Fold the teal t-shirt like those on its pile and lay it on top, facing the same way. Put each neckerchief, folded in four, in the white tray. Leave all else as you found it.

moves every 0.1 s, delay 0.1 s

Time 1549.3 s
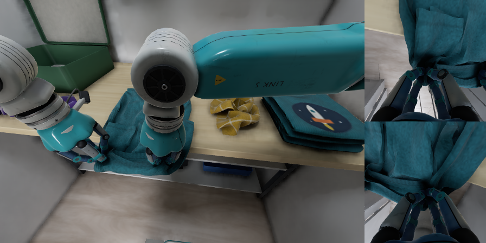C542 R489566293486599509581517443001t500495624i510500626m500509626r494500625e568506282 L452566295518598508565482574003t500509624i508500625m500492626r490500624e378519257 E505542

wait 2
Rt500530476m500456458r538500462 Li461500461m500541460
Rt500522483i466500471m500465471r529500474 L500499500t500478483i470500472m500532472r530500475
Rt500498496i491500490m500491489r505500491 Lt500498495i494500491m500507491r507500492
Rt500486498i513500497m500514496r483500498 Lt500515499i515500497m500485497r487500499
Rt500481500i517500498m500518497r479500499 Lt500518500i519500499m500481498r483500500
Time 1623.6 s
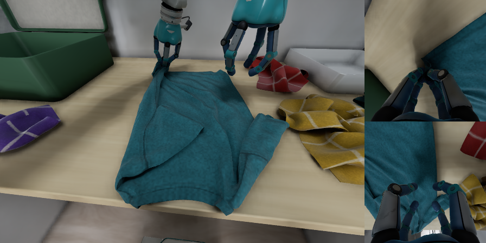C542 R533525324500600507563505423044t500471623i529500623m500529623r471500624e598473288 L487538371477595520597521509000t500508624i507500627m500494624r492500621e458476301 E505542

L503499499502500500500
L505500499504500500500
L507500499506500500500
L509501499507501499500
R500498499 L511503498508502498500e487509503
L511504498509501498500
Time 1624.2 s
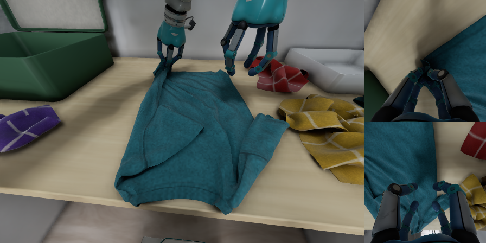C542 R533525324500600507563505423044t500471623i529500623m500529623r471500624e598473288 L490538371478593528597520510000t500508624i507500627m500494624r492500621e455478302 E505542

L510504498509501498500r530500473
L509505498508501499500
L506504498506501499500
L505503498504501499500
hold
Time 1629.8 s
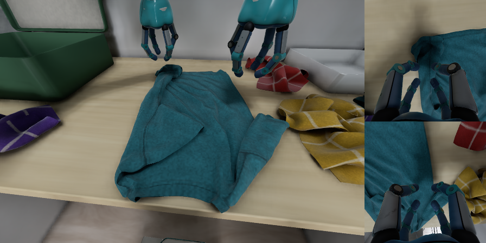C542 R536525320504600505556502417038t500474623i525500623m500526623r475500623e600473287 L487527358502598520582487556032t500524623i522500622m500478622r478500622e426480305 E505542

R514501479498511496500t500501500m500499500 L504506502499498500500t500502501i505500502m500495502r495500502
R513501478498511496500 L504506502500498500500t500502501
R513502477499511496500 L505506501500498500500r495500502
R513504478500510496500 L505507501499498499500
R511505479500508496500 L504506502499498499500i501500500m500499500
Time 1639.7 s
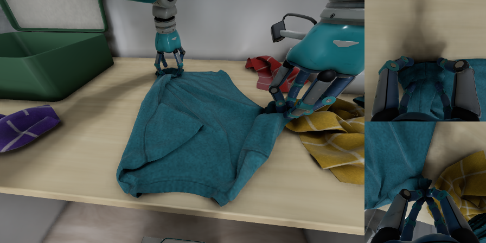C542 R549534297500600500590500456005t500490622i509500623m500509624r491500623e618477275 L492544373507597523577480561064t500539623i538500623m500461623r461500623e446484303 E505542

R499488494
R500491496
R500494497
hold
hold
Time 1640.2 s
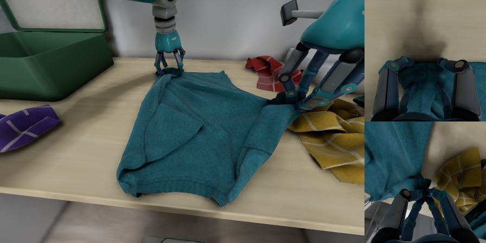C542 R549528294500600500590500456005t500490622i509500623m500509624r491500623e619474275 L492544373507597523577481561064t500539623i538500623m500461623r461500623e446484303 E505542

R500499500
Lr501500500
hold
hold
R496497499
R492494500500500499500
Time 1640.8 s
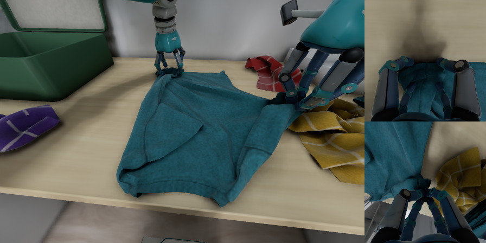C542 R549528294500600500590500456005t500490622i509500623m500509624r491500623e619474275 L492544373507597523577481561064t500539623i538500623m500461623r461500623e446484303 E505542

R487492501500500497500
R482490502500500497500
R479490503500500497500
R477490504500500496500
R475492504500500496500
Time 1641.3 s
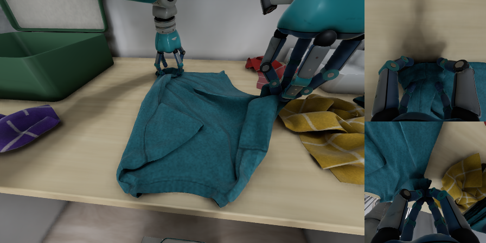C542 R540524296505600499590495456005t500490622i509500623m500509624r491500623e610472282 L492544373507597523577481561064t500539623i538500623m500461623r461500623e446484303 E505542

R475493505501500496500
R475494506501500496500
R475495507500500496500
R475496507500500496500
R475497507500499496500e468489509
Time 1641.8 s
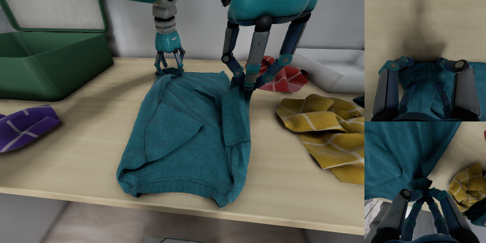C542 R526521300513599499589488456005t500490622i509500623m500509624r491500623e593470290 L492544373507597523577481561064t500539623i538500623m500461623r461500623e446484303 E505542

R475500506500499496500e466484508
R476502506501500495500e466489506 Lm500499500
R478505506501500496500
R480506505500500497500
R485506504500500497500
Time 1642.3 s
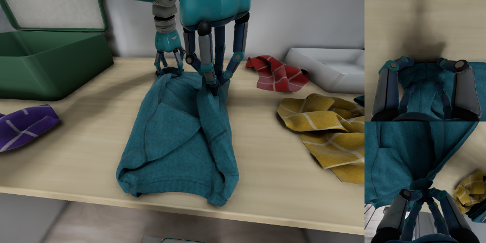C542 R514523304521598500588481457005t500490622i509500623m500509624r491500623e575465294 L492543373507597523577480561064t500539623i538500623m500461623r461500623e445483303 E505542

R489504503 Lr500500499
R494502501501500499500
Rt500525481 Lm500500501
hold
Lr500500501
hold
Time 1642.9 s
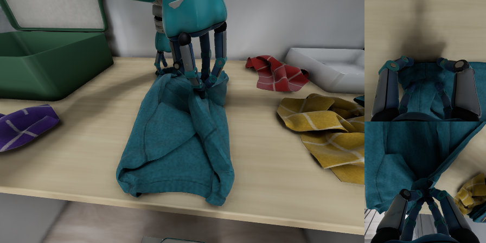C542 R510525305524597500587479457005t500490622i509500623m500509624r491500623e568466294 L492543373506597523577481561064t500539623i538500623m500461624r461500622e445483303 E505542

R497501499500500499500
R494503499 Lm500500499
R490506500500500498500
R487508500500500497500
R484511499500500497500
R484513499500500497500
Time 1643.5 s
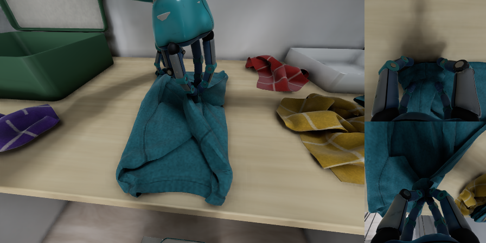C542 R506528305527596500587476457005t500490622i509500623m500509624r491500623e562467294 L492543373506597523577481561064t500539623i538500623m500461623r461500623e445483303 E505542

R484514500500500496500
R485515500500500496500
R487515499500500497500
R490514499500500498500
R493511499
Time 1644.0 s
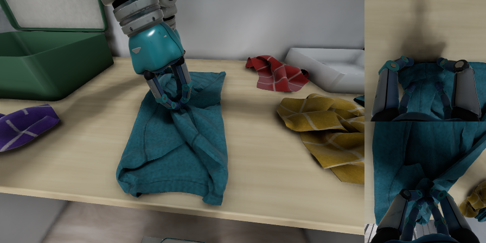C542 R498536305533594499585470456005t500491622i509500623m500509624r491500623e550472291 L492543373507597523577480561064t500539623i538500623m500461623r461500623e446483303 E505542

R495508500 Lr499500500
R498504500501500500500
hold
hold
hold
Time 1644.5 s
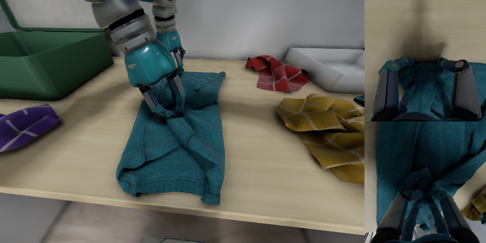C542 R495541305534594499584469456005t500491622i509500623m500509624r492500623e546474290 L492543373507597523577480561064t500539623i538500623m500461623r461500623e445483303 E505542

Rr536500466
Rt500517487i470500475m500470474r528500476 Lm500500501
Rt500497497i496500493m500496492r503500493
Rt500478501i521500500m500521499r478500500
Rt500474502i527500500m500527500r472500501
Rt500476502i529500501m500528501r471500502
Rt500490500i515500500m500515500r486500500
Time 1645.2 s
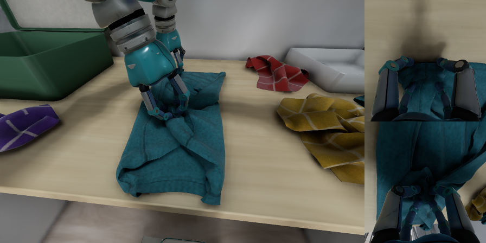C542 R495541305534594500584469456036t500473623i523500623m500522622r477500622e546474290 L492543373507597523577481561064t500539623i538500623m500461624r461500623e445483303 E505542

Rt500498500i504500500m500505500r496500500
Rt500499500i500500501
Rt500504499i492500499m500493499r507500499 Lm500500499r501500500
Rt500510498i485500497m500485497r515500497 Lr501500500
Rt500512497i483500495m500483495r517500495 Lr501500500
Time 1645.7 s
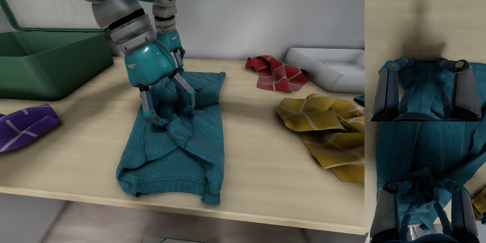C542 R495541305534594500584469456055t500465622i533500623m500533622r467500623e546474290 L492543373506597523577481561064t500539623i538500623m500461623r461500623e445483303 E505542

Rt500508499i491500498m500490498r510500498 Lr499500500
Ri497500500m500497500r503500500 Lr499500500
Rt500500501i501500502m500501502r499500502
Rt500499501i502500502m500502502r498500502
Ri502500502m500502502r498500502
R499494499t500498501i503500501m500503501r497500501
R497488499t500497501i504500501m500504501r496500501
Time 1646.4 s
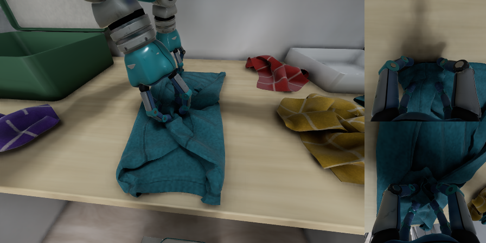C542 R495540305534594500584469456036t500474622i524500622m500523622r477500622e546474290 L492543373507597523577480561064t500539623i538500623m500461623r461500623e445484303 E505542

R496481500t500493501i509500501m500510501r490500501
R497475501501501501500t500493501i509500501m500510501r490500501 Lm500500501
R504472507503502504500
R513472517505504507500t500500501i501500500m500501500r499500500
R519477524506505508500t500503499i495500499m500495499r505500499
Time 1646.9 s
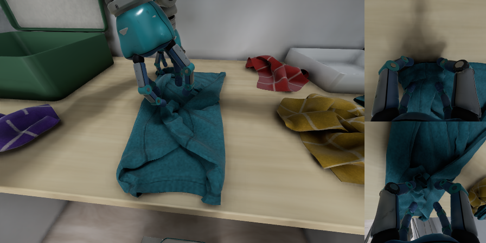C542 R496529308530595502585474454054t500466623i533500623m500534623r467500623e548468291 L492543373507597523577480561064t500539623i538500623m500461623r461500623e446484303 E505542

R522485527506506508500t500512496i482500494m500483495r518500494 Lr501500500
R523492527505506507500t500505499i495500499m500495499r505500499
R524495527505505506500t500511497i486500496m500487496r513500496
R525497527504505506500t500496502i508500503m500507503r493500503
R526497527504505507500m500507503 Lm500500499
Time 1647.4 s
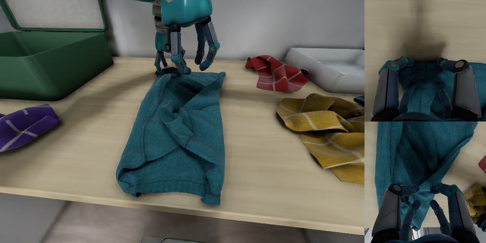C542 R508523323518598509582491443031t500477621i520500620m500521620r480500620e565464294 L492543373507597523577481561064t500539623i538500623m500461624r462500623e445483303 E505542

R526497528505506507500r491500503 Lr499500500
R526498528505506506500t500499501i501500501m500501501r498500501
R524499528504506505500t500502499i496500499m500496499r504500499
R523500529502506505500t500508497i488500496m500488496r512500496
R521503529502507504500t500503499i496500499m500495499r504500499
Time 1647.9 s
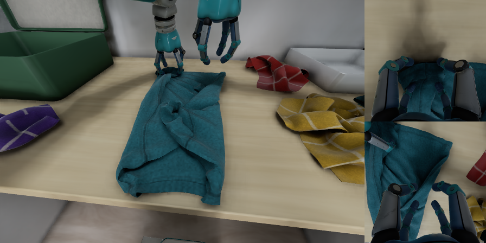C542 R521523339507599515575505434040t500472622i526500623m500526623r474500623e579465293 L492543373507597523577480561064t500539623i538500623m500461623r461500623e445484303 E505542

R520507529502507504500t500507498i491500497m500491497r509500497
R519509527501506504500t500497502i506500502m500506502r494500502
R517510525501506503500i506500502
R513508520501505502500
R509506515501504502500
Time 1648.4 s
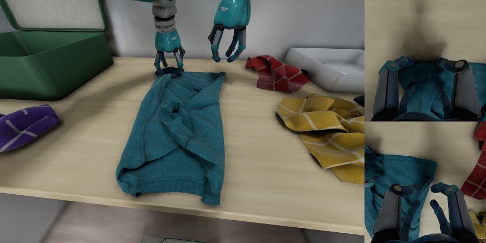C542 R532528354503599516566511425037t500474623i525500622m500525622r475500622e580468293 L492543373507597523577481561064t500539623i538500623m500461623r461500623e445484303 E505542

R506503508
R502500503 Lm500500501
hold
hold
Lr500500501
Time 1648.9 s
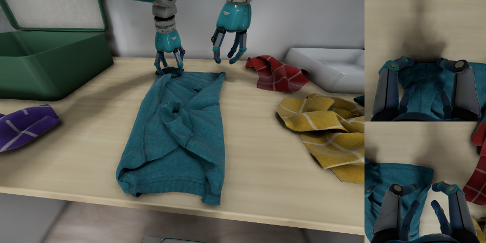C542 R534530358502599517564512424040t500473623i526500623m500527623r474500623e579470293 L492543373507597523577480561064t500539623i538500623m500461623r461500623e445483303 E505542

hold
R501499499t500501500i499500500m500499500r501500500
R502500502500501500500t500505498i494500498m500494498r506500498
R503502505500502501500t500501500i499500500m500499500r500500501 Lr500500499
R503505508499502502500r499500501
R504507509499502502500r498500501 Lm500500499
R504508510499503502500
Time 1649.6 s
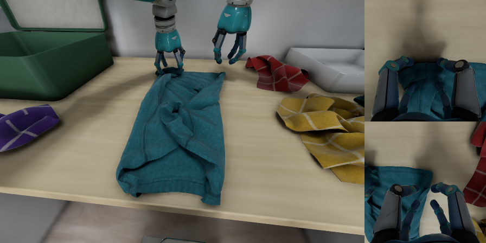C542 R535531360501599516562512422036t500475623i524500622m500524622r475500623e577471293 L492543373507597523577481561064t500539623i538500623m500461623r462500623e445483303 E505542

R504510510499504502500
R504511509499504502500
R503511508499503502500
R502513506
R501514505
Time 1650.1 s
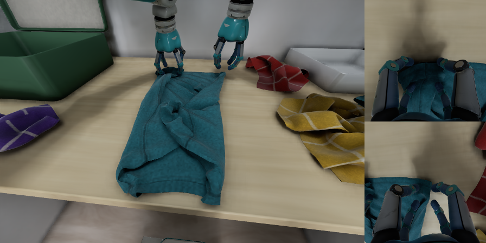C542 R537538366498599514556513418037t500475623i525500623m500525623r474500623e569475293 L492543373507597523577481561064t500539623i538500623m500461622r461500623e445484303 E505542

R501513503
R501512501 Lm500500501r500500501
R501509500
R500505499
hold
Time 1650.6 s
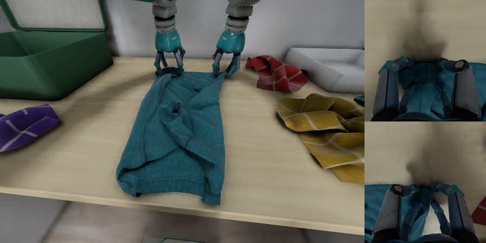C542 R538545367497599513556513418037t500475623i525500623m500525623r474500623e561479292 L492543373507597523577481561064t500539623i538500623m500461623r461500623e445484303 E505542

R500500499
hold
hold
Rt500505500i496500500m500496500r504500500
hold
R499500499t500505500i496500500r504500500 Lr499500499
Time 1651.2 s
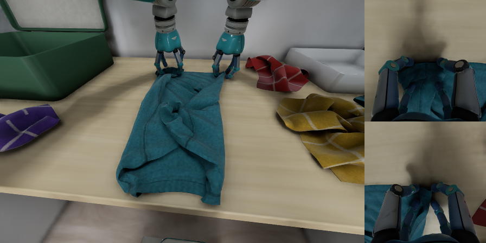C542 R538546367497599514556513418036t500476623i524500623m500525623r475500623e561479292 L492543373507597523577480561064t500539623i538500623m500461623r461500624e445484303 E505542

Rt500505500i496500500m500496500r504500500
Rt500505500i496500500r504500500
Rt500505500i496500500m500497501 Lm500500499
Rt500505500i496500500m500496501r504500501
Rt500505500i496500500
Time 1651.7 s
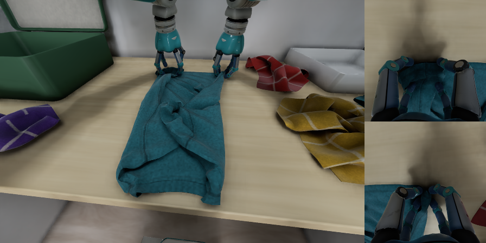C542 R537546367497599514556513418022t500484623i518500623m500519623r482500622e561479292 L492543373507597523577480561064t500539623i538500623m500461623r461500623e445483303 E505542

Rt500505500i495500500m500495500r504500500
Rt500505500i495500500m500495500r505500500 Lr500500501
Rt500505500i495500500m500495500r505500500 Lm500500501
Rt500505500i495500500m500495500r504500500
Rt500506500i494500500m500494500r505500500 Lr501500500
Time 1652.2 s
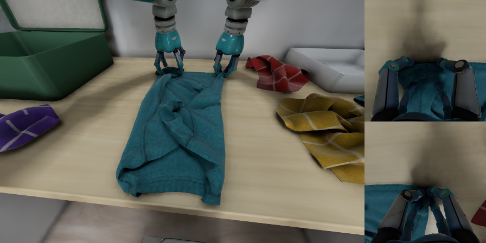C542 R537546367497599514556513418009t500491624i513500623m500513623r487500623e561479292 L492543373507597523577480561064t500539623i538500623m500461623r461500623e445484303 E505542

Rt500507499i493500499m500494499r505500500
Rt500502499i492500499m500493499r506500500
Rt500502498i496500498m500492499r507500499
Rm500490501r502500499
Rt500505497i492500496m500490499r505500497
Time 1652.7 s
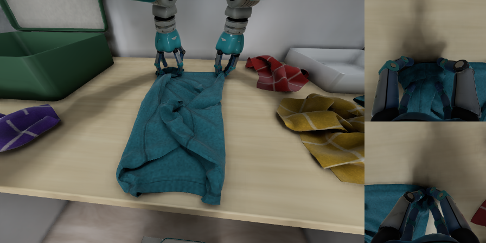C542 R537545367497599514556513418005t500492625i512500626m500510625r490500625e561479292 L492543373507597523577480561064t500539623i538500623m500461623r461500623e445484304 E505542

Rt500516491i476500486m500479484r521500487
Rt500525482i464500472m500467467r535500473
Rt500530475i458500461m500461454r540500462
Rt500529476i459500462m500461457r538500464
Rt500528477i460500463m500461459r537500465
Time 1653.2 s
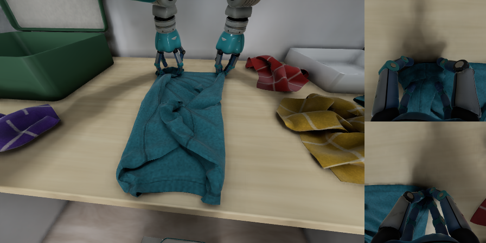C542 R537545367498599514556513418000t500494623i510500624m500507626r492500623e561479292 L492543373507597523577481561064t500539623i538500623m500462623r462500623e445484303 E505542

R499501498
hold
hold
R499501498 Lr499500500
hold
R499501498
Lm500499499
R499501498
hold
R499501498
Lm500500501
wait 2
